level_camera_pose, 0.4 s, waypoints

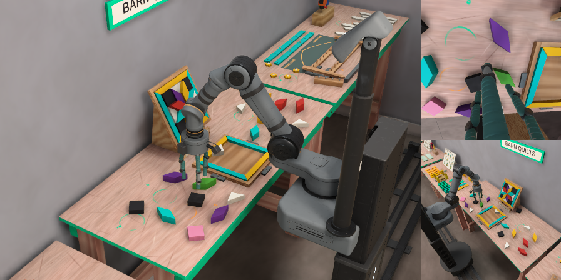R -55 1307 1706, 0 100 0, -23 0 97, 78. Base. Camera 1377, 0 55 83, 100 0 0
R486827677500600500477500597078 B500500500

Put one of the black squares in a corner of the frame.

R482831664500600500472500596078
